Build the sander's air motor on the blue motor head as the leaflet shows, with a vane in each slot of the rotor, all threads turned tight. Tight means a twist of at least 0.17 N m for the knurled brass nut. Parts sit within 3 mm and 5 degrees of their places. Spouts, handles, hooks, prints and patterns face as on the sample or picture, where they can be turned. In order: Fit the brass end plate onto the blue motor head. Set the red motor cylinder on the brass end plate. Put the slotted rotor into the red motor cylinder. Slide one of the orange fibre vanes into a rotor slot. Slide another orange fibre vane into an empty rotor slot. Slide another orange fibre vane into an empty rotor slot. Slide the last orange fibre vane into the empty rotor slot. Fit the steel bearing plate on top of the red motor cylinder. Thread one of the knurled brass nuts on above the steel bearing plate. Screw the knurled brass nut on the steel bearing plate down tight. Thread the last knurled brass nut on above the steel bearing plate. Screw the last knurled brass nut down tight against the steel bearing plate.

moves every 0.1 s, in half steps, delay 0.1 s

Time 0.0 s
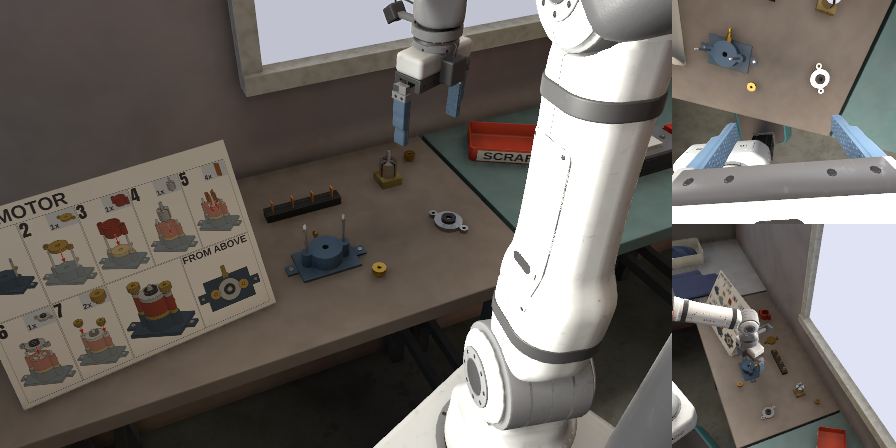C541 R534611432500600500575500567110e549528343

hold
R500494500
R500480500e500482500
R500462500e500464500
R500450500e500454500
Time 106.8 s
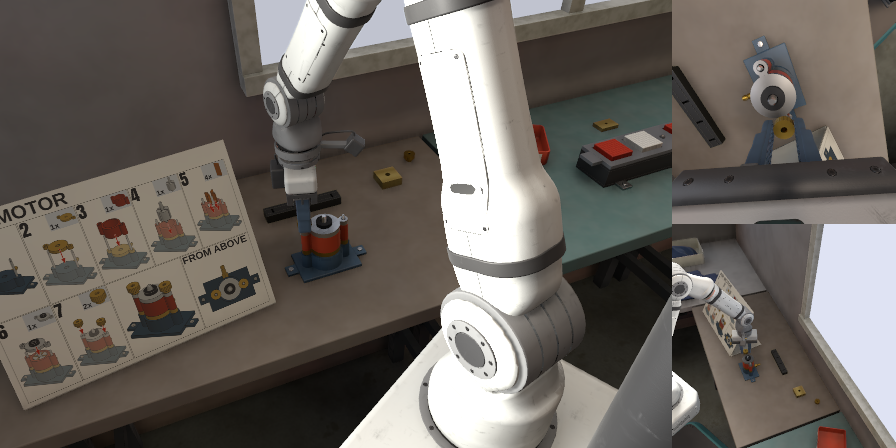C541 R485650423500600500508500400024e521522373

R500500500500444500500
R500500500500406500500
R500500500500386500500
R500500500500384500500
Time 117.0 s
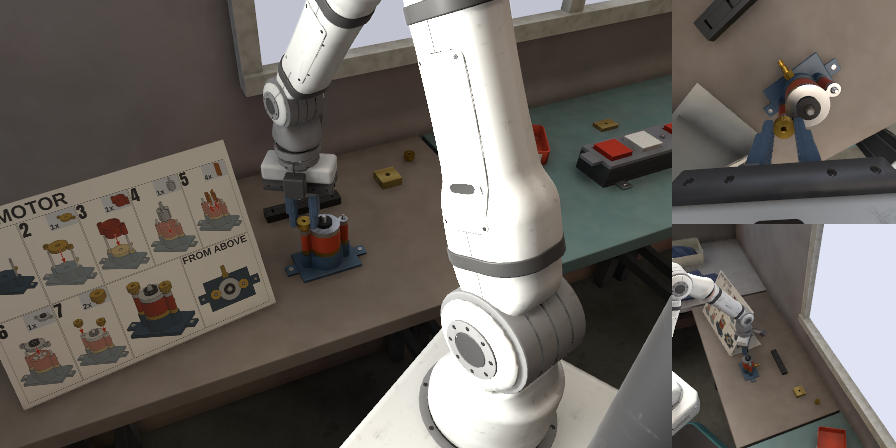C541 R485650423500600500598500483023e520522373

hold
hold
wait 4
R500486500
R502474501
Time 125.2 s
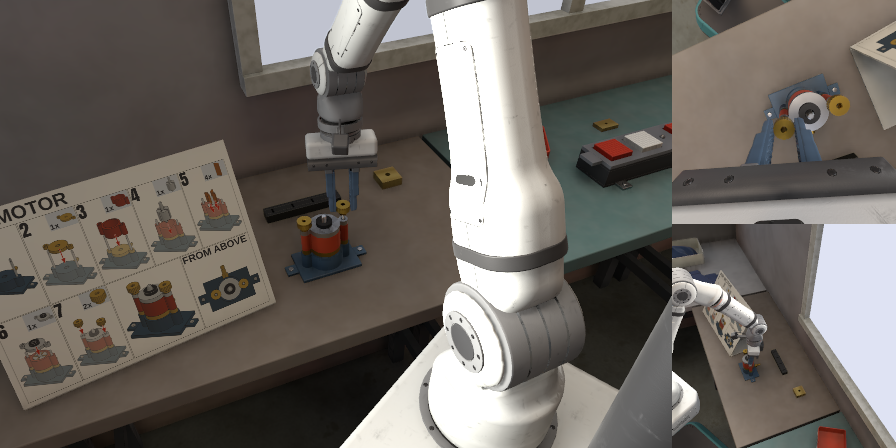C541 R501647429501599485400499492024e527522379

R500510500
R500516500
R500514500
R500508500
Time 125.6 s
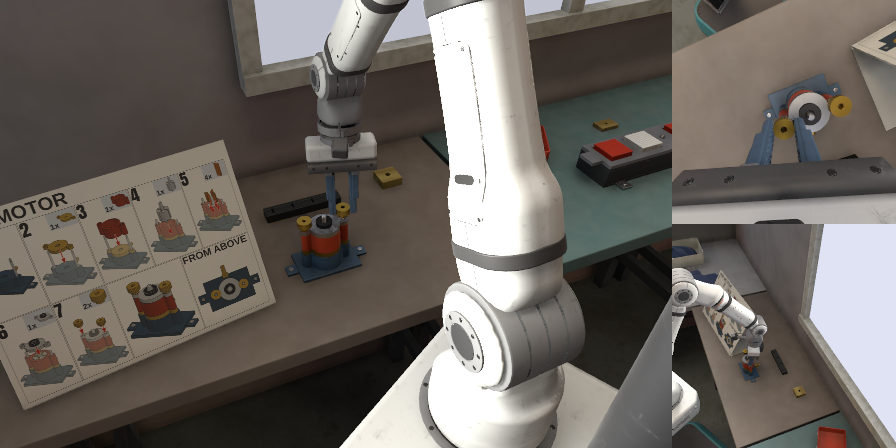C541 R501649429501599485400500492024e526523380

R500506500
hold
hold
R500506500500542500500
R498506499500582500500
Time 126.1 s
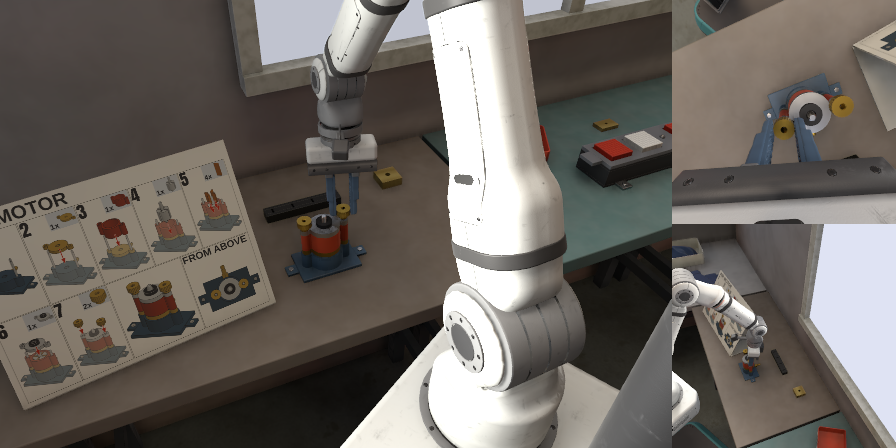C541 R501649429501599485400500492024e526523380

R498506499500604500500
R498504499500606500500
R498504499500606500500
R497504501498606499500
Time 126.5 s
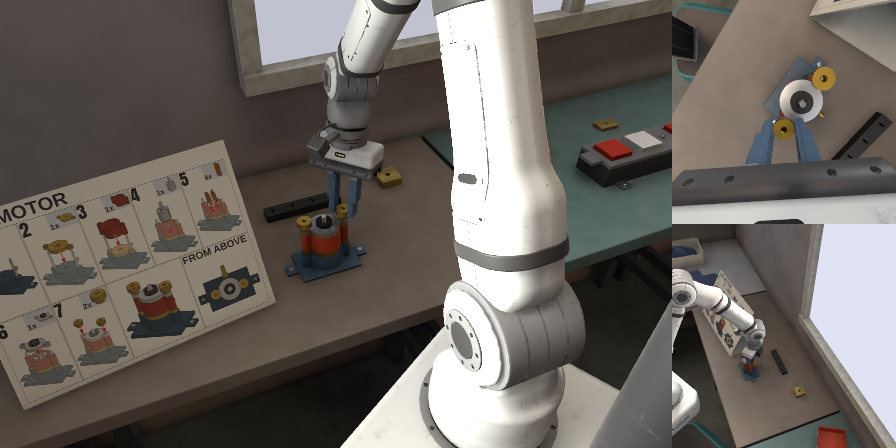C541 R501649430491599487415499553024e529522379

R499504502498606499500
R499504502500606500500
R499504502500606500500
R499502502500606500500
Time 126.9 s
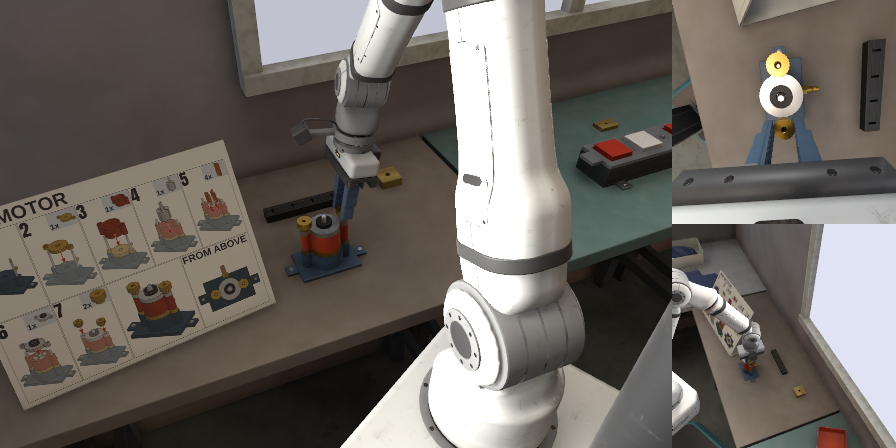C541 R501649430485599496474500596024e531521375

R499502502500606500500
R499502502500606500500
R499502502500604500500
R499502502499600502500
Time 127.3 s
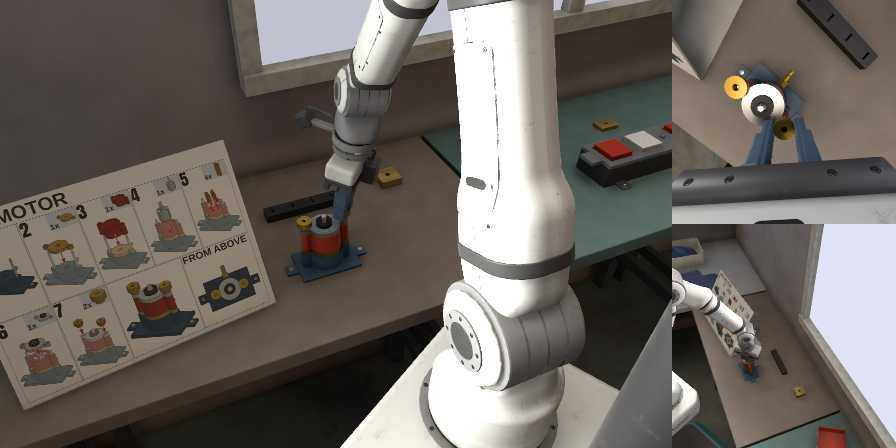C541 R501649430487599507546500589024e531519371

R499502502499600502500
R499500502500598500500
R499500502500568500500
R499500502499530502500
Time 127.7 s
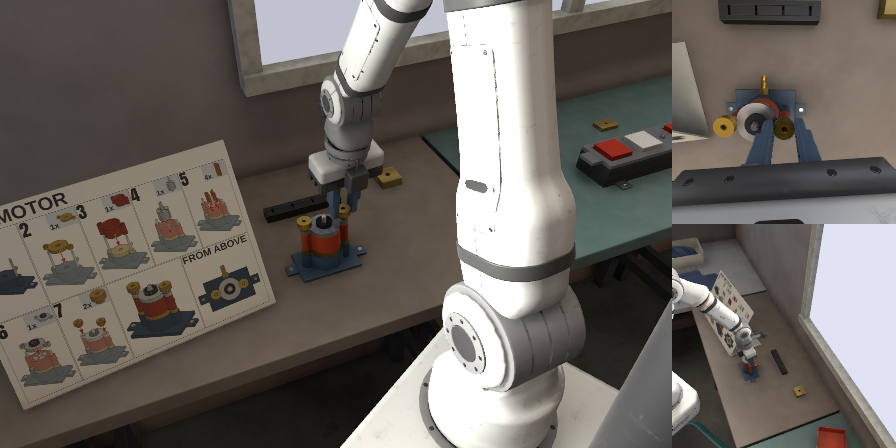C541 R501649430495599514593500537024e530519369

hold
hold
R499500502502494501510
R499500502502482501507
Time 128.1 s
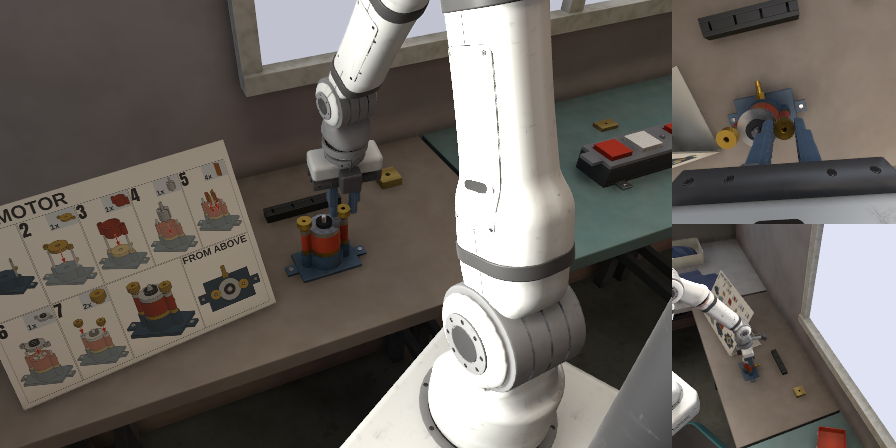C541 R501649430496599514597500525024e529519369

R499500502500452500500
R498502499500422500500
R499500497498402499500
R501500498496396498500
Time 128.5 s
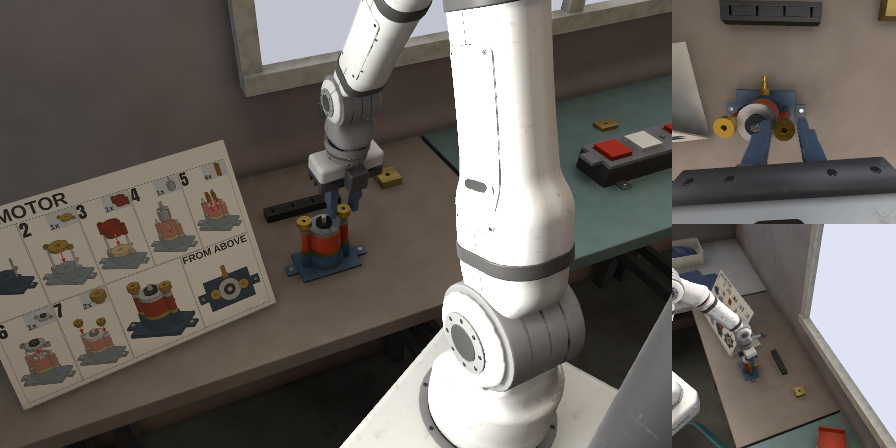C541 R501649430492599513585500553031e530519370

R500500500497392496500
R500500500498390495500
R501500498499390493500
R500500500499392493500
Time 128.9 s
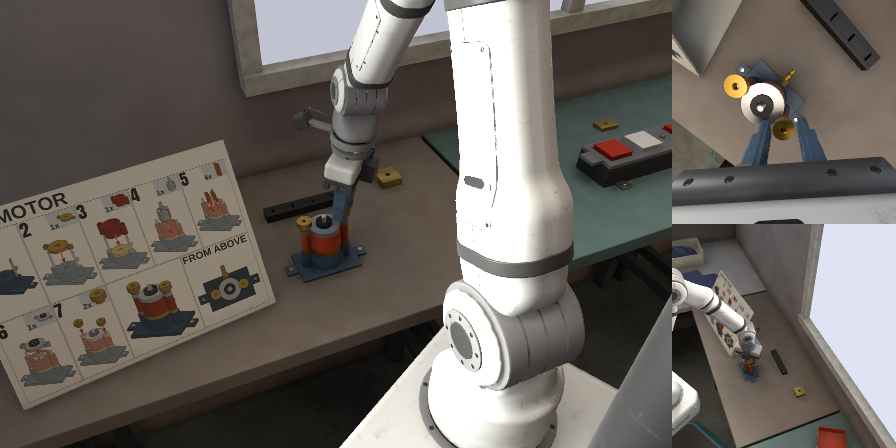C541 R501649430488599503526500597031e530520373

R500500500501392494500
R500498500503392495500
R501500498503392495500
R501500498505392496500
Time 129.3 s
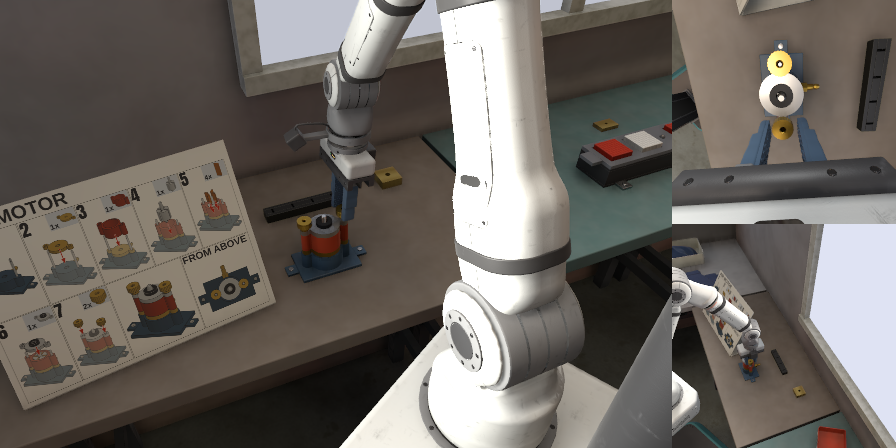C541 R501649430493600496451500587031e529521375

R500500500505392496500
R501498498506392497500
R500500500507392499500
R502500501507396499500
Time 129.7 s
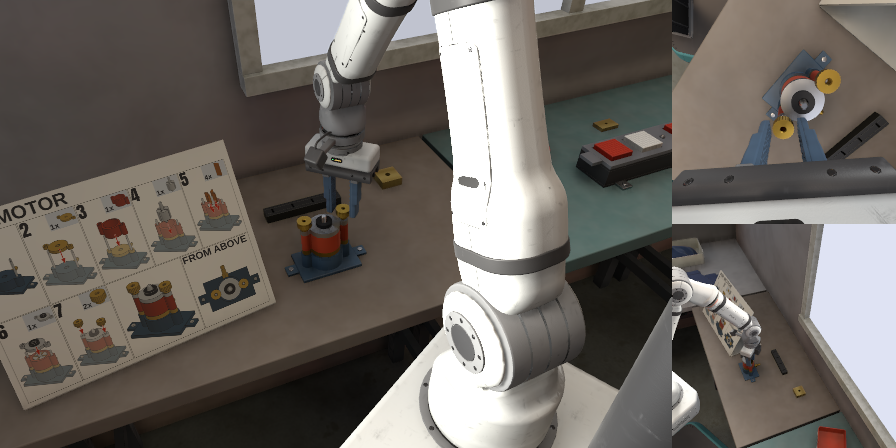C541 R501649430499600497404500529031e528521375

R502500501504428500500
R500500500503468499500
hold
R500500500500500500500
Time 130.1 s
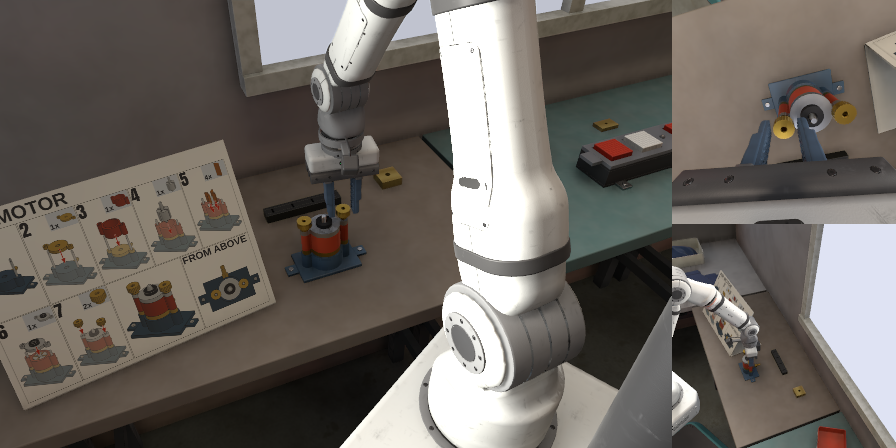C541 R501649430500600500402500478031e528521374

hold
hold
R500498500500506500469
R500498500500518500500
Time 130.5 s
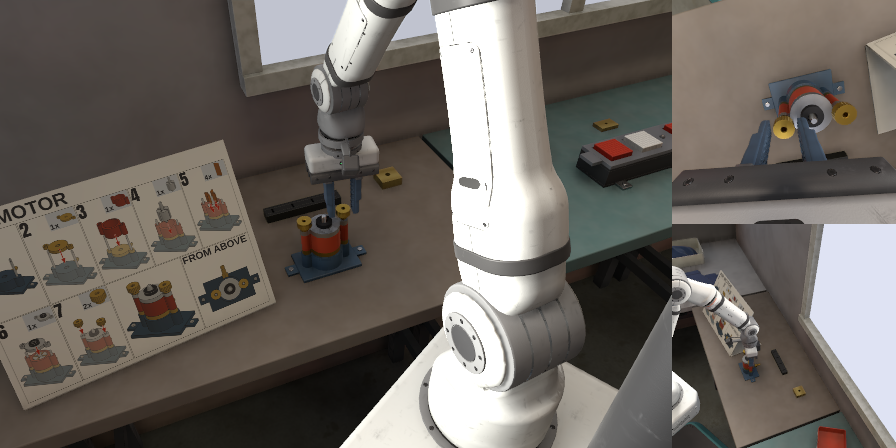C541 R501649430500600500402500478031e527521374

R500500500500554500500
R500500500500592500500
R500500500500614500500
R500500500500618500500
